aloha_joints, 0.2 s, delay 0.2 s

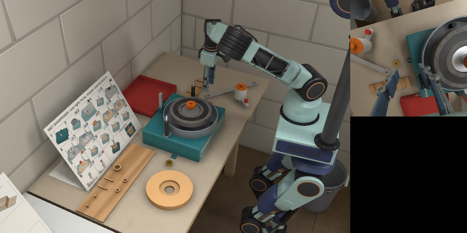R joints -38 55 -80 116 61 67 117, 433 -145 958, 1 -1 -100, 11 99 -1, 55. Torso joints 381. Base. Camera 90 1328 2032, 25 -72 -64, -95 -33 1
[-0.661, 0.963, -1.395, 2.030, 1.066, 1.164, 2.038, 0.40, 0.381, 0.000, 0.000, 0.000]

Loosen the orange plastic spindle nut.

[-0.943, 1.015, -1.551, 1.991, 1.059, 1.333, 2.695, 0.40, 0.381, 0.000, 0.000, 0.000]
